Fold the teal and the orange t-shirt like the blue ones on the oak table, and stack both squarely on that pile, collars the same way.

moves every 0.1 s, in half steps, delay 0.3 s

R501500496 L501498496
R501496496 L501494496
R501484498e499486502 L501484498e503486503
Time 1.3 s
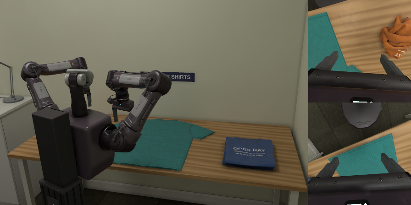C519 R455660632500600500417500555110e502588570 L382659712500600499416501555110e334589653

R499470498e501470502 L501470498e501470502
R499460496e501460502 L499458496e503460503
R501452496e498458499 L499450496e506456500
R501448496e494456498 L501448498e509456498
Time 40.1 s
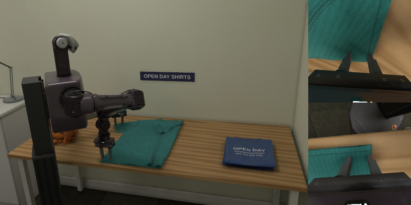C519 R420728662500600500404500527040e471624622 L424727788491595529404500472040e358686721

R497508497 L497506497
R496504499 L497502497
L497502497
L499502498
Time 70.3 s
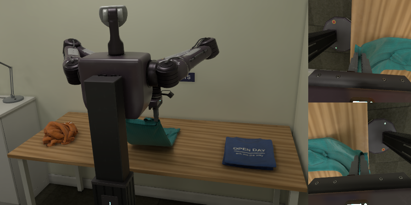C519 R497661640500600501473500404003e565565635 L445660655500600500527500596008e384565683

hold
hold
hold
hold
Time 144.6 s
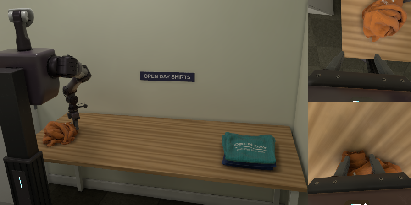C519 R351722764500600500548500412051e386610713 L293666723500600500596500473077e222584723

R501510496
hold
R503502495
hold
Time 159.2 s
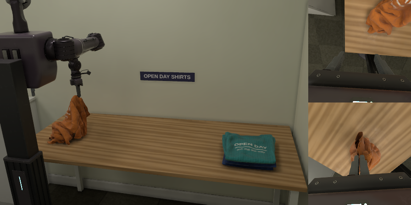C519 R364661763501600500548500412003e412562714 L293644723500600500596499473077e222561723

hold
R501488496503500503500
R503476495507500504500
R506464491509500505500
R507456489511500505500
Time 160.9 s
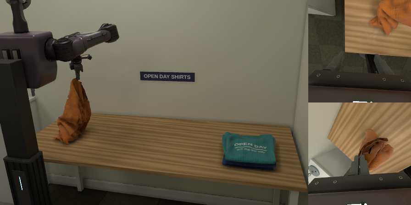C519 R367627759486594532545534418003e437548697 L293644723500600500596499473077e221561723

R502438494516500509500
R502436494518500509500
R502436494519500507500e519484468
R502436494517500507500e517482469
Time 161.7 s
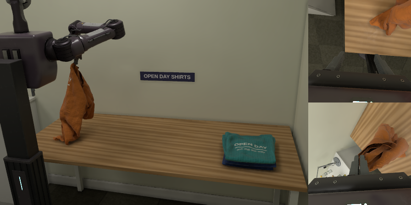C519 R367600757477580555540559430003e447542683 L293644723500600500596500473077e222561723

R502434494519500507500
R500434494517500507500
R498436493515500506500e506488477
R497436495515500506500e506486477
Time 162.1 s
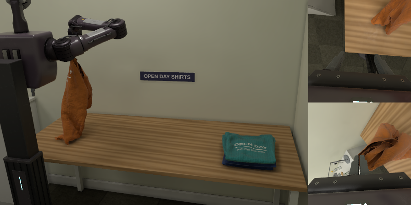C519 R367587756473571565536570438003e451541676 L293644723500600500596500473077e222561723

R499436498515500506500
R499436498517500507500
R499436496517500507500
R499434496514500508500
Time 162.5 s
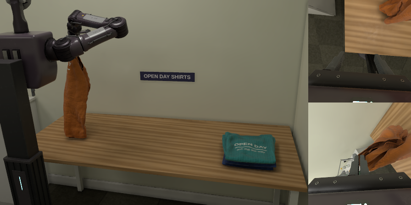C519 R367572756470562573533578447003e453538671 L293644723500600500596500473077e222561723

R499434496514500508500
R499436496517500507500
R497436495517500507500
R497436495515500506500e499490489
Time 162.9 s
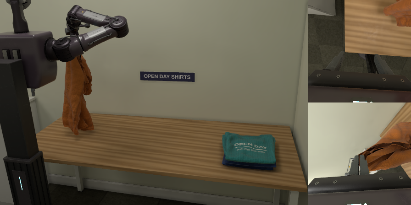C519 R367558756467551579529585457003e454537667 L293644723500600500596500473077e222561723

R499434496515500506500e499490487
R499436496517500507500e498494491
R499440496515500506500e502498494
R499446496513500506500e499496498
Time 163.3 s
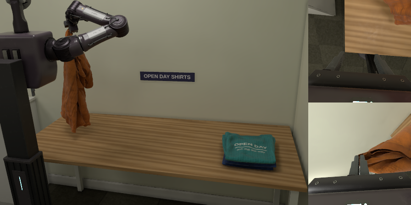C519 R366544755465540585525591467003e454536664 L293644723500600500596500473077e222561723

R499458496511500505500e501498496
R499470496507500504500
R501484496504500501500
hold
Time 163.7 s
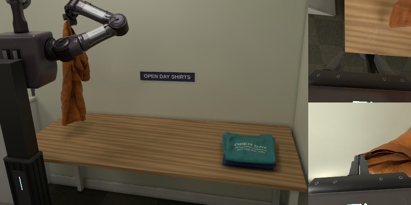C519 R366530755463529589520595478003e454534662 L293644723500600500596500473077e222561723

R499498498502500501500
hold
hold
hold
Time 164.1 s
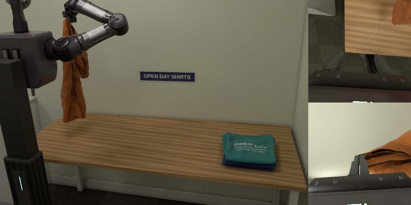C519 R366528755463526589519596480003e454534662 L293644723500600500596500473077e222561723

hold
hold
hold
hold
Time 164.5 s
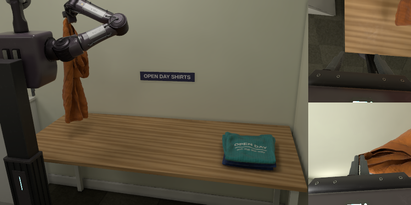C519 R366528755463526589519596480003e454534662 L293644723500600500596500473077e222561723

hold
hold
hold
hold
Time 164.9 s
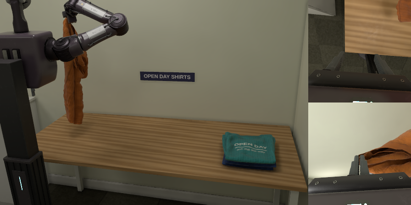C519 R366528755463526589519596480003e454534662 L293644723500600500596500473077e222561723

hold
hold
hold
hold
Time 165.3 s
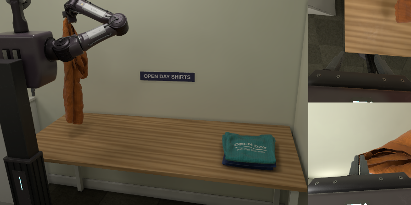C519 R366528755463526589519596480003e454534662 L293644723500600500596500473077e222561723

hold
hold
hold
hold
hold
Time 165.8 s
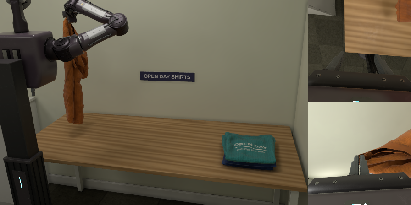C519 R366528755463526589519596480003e454534662 L293644723500600500596500473077e222561723

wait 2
R503502495498496499500 L503498503502502501500
R506508493497492497500 L506498508504504499497
R510512494493488494500e503510495 L511498513504506499500e508490508
R512516493489484493500e507516489 L514498518504508499500e511484511
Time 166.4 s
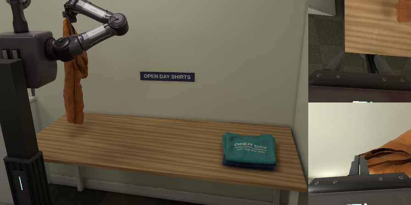C519 R366528755463526589519596480003e454534662 L293644723500600500596500473077e222561723

R515522492488482493500e507518488 L517500521507510498500e511484511
R515524492488480491500e507516489 L517498523507510498494e511484511
R515522492488480491500 L516498525507512498500e511482511
R515524490486480490500 L516498525507512498497e513480512
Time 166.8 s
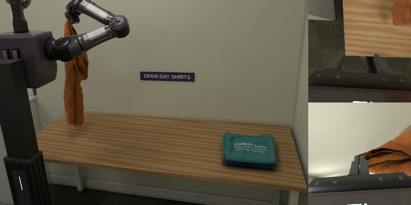C519 R368532754456534583526593476003e456537660 L295644727501600503595500468074e223559725

R515524490486480490500 L517498523507510496500e514486510
R515524492486480490500 L517498523507510496500
R515526492486480490500 L516498525507510498500
R515524490486480490500 L516498525507512498495
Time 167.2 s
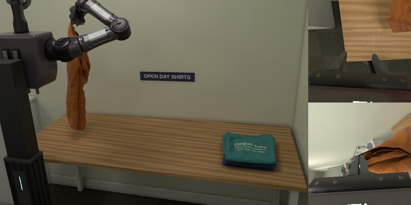C519 R372537753447546571537588471003e457540658 L299643733504600508592500460065e226555727

R515524490487480488500 L516498525507512496500
R515524490489478489500 L517496521507512496500
R513522491491480487500 L513492514510512494500
R513524491494480484500 L510490509510514492500
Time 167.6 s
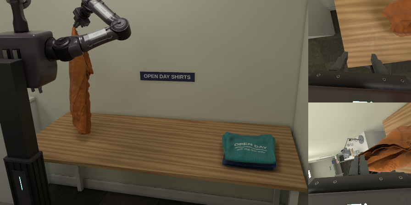C519 R376543752441557557548582469003e457539658 L303643739507599513588500452060e228555729

R511524490498480483500 L509488506509516490500
R511524490498480483500 L507486504509516490500
R512524493496480482500 L509486505511516490500
R514524493496480484500 L509488505511516490500
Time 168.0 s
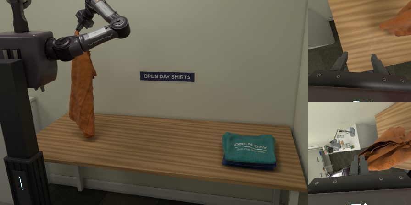C519 R379549750439566544562574473003e456538661 L306642743513597518582499443060e226555728

R514526493496478484500 L509488505509516490500
R514526493496480482500e484474512 L511488505509514490500
R515524492498480483500e482466506 L511486505509514490500
R515522490498480483500e480464505 L509486505509516490500
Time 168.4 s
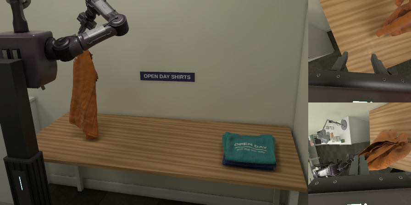C519 R382555749442575532574565482003e454535665 L308639744523594523575498433060e221556722

R515524492496480482500e477460508 L509486505509516490500
R515524492496480484500e475460510 L510488503509516490500
R514524493496480484500e475462510 L510488503509516490500
R516524494498480483500e472462511 L511486505509516490500
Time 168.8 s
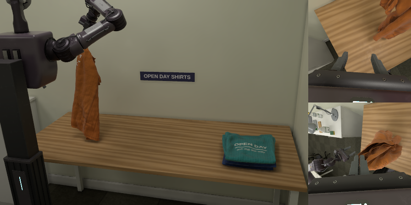C519 R385561748448582522584555494003e451528666 L311636746533591526566498425060e216558716

R517524492498478483500e468460510 L511486505511516490500
R517524492496478482500e466462510 L510486503511516490500
R517522492498480483500e466464510 L510486501507516489500
R514522493500480485500e470472511 L513484499506516487500
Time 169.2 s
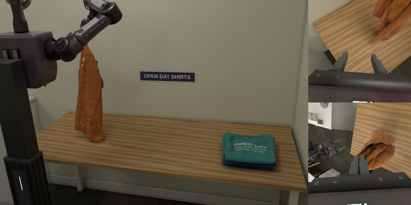C519 R389566748456589512590544506003e445520667 L313634748543586528556499417060e212559710

R514522493502478486500 L516484496506516487500
R516520494502476486500 L516482496504516486500
R518520496502476486500 L516482496504516486500
R516520496503478488500 L516482494504518485500
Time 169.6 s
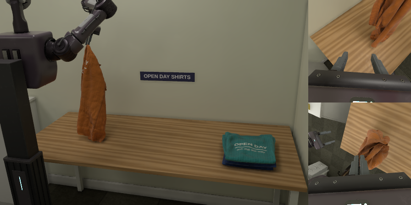C519 R392572747465594505592533521003e439513668 L316631748554580527545499411060e209560704

R516520496503478488500 L516482494504518485500
R516518494502478486500 L516482494504518486500
R516518494502478486500 L516482494504516486500
R516520496504476486500 L516482494504516486500
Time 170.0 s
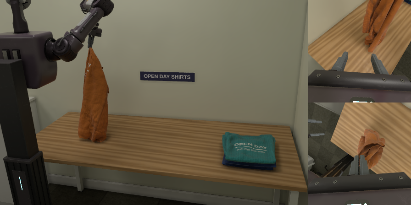C519 R396577747474597501590524538003e435510670 L319627748566573521533498406060e208561700

R516520496504476486500 L516482494504518486500
R516520496501478488500 L516480494504518485500
R516520496501478488500 L516480494502516484500
R516518496504476486500 L514482493502516486500
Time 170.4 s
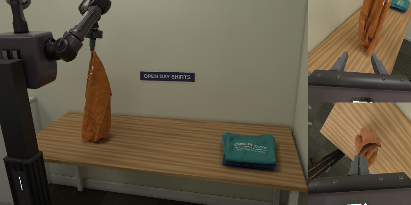C519 R399581746484599499583513554003e432508672 L322623747575565514520498402060e207562699

R516516496503478488500 L514484493503516488500
R514514495503482490500 L512484493503514488500
R511512497502486492500 L510488492503512490500
R507508496502490494500 L507492496502508494500
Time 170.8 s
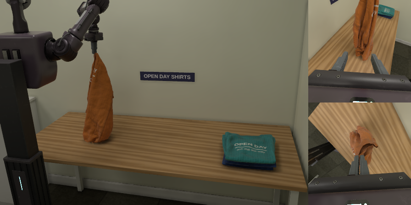C519 R402586746494600499573505568003e429506673 L326619746583556505507499400060e207562699

R505502497501494496500 L505494497501504496500
hold
R501498496
hold
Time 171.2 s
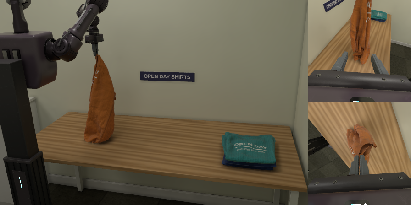C519 R404588746500600500567500575003e428506674 L327617746586550499499500400060e208562701

hold
hold
L503498497
L505498495
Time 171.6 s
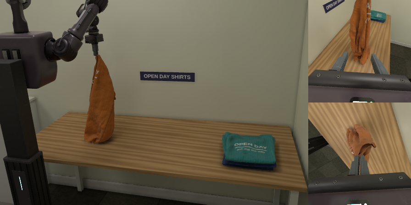C519 R404588746500600500566500575003e428505674 L327617746587550499499500400060e208562701

hold
hold
hold
R502498492500496500500 L508500502500502500500
R501496488500492500500 L515504506501506498500
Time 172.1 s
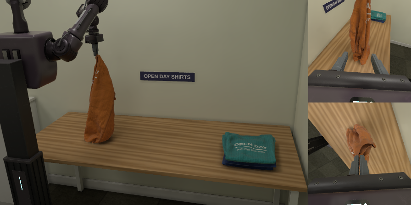C519 R404588746500600500566500575003e428505674 L328617746587550499499500400060e208562701

R500496484500488500500 L522508512501512496500
R501496480500484500500 L529510516499514496500e528490557
R502494478500480500500 L535512518499516496500e537494564
R500492475500480500500 L538512521500518494500e543498565
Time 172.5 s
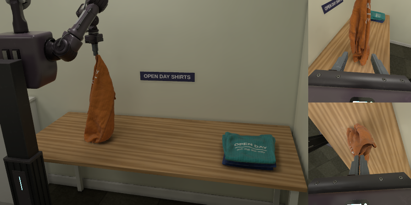C519 R404588744500600500562500578003e428505672 L331618748587549495494500400060e211561707

R500492475500480500500 L536514520500518494500
R501494473500478500500 L536512520500518494500
R499494473500478500500 L536512520500518494500
R498492475500478500500e514508493 L536512520500516494500
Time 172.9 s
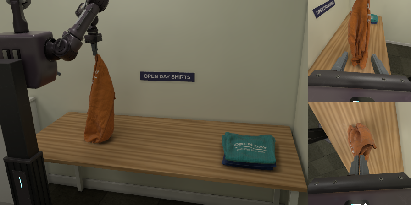C519 R404587741500600500551500586003e429504669 L337621752588545484482500402060e217561717

R500492477500478500500e519514499 L540514513498516493500
R501494480498478501500e511508497 L544518506498518493500
R503494480498478499500 L547518502497520495500
R501492480500480500500 L545518502497520495500
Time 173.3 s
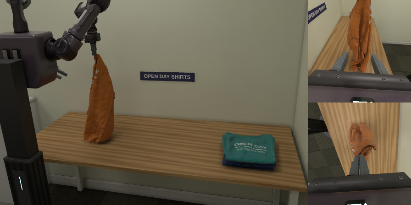C519 R404586736500600500536500593003e432504665 L345624757587541472469500405060e227562729

R499492479500480500500 L545518502498518493500
R500492477500478500500 L544518499497518495500
R501492482500480500500 L541516501499516496500
R500494484500482500500 L535514499499514496500
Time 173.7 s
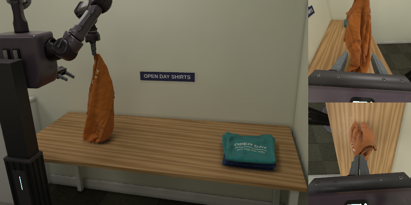C519 R404585732500600500518500598003e434505661 L357629759583535456453500412060e244566740

R499496487500486500500 L527510499499512496500
R499496489500490500500 L518508501499508498500
hold
L501500498
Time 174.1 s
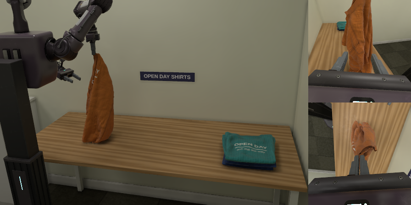C519 R404584729500600500506500600003e435505659 L364632759579532447444500417060e254569744

hold
hold
hold
L499498498
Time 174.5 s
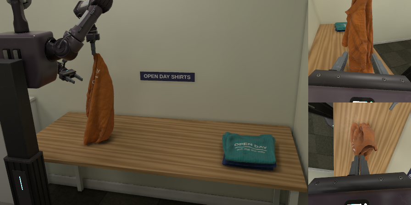C519 R405583728500600500503500600003e435505658 L366633759577531445442500418060e258571745

L496498499
L496498499500502500500
R497498497
hold
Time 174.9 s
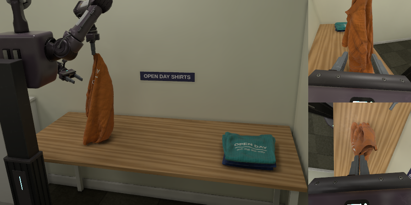C519 R404583728500600500503500600003e435505658 L366633759578531445442500418060e258571745

hold
hold
hold
hold
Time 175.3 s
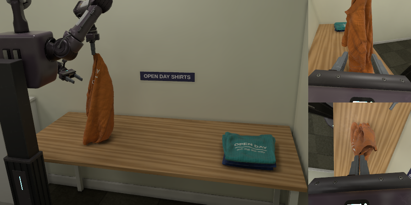C519 R404583728500600500503500600003e435505658 L366633760577531444442500419060e259570745

hold
hold
hold
hold
L502500494500498500500
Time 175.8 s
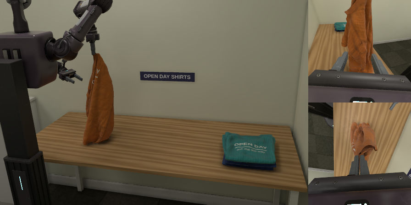C519 R404583728500600500503500600003e435505658 L366633760577531444442500419060e259570745

L507502489500494500500
L510504484501492498500
L514504479501492498503
L516506477500490500500
L521506477500488500500
L521506475500488500500
